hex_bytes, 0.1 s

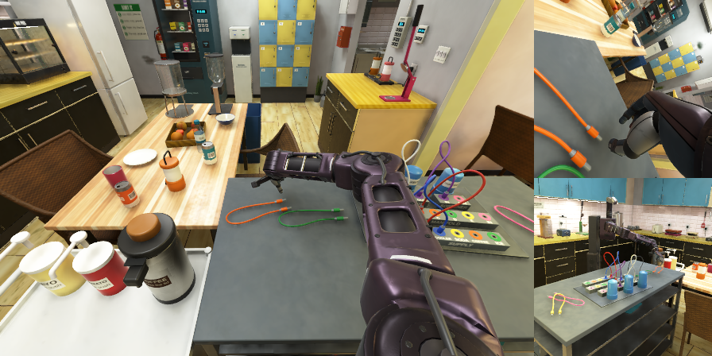R 42 505 592, 30 95 7, -23 0 97, 16, tips 12 19 104, 13 59 105, 6 36 62, -8 34 56, -18 33 50. Base. Head -37 38. Camera 594, 0 62 79, 100 0 0

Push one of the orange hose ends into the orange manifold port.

80F80C8377F171D80FCD1800800800800800800800800800800800800800800800800800800800800
